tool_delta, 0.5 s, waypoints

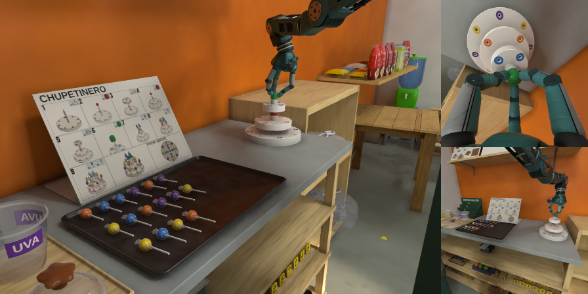R 207 233 1310, -25 96 13, -87 -28 42, 21, tips 0 -19 151, 16 9 151, -16 9 151. Base. Camera 1237, 0 33 94, 100 1 0

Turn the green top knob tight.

R500501500500465621485t500512494i485490491m516490490 B500500500
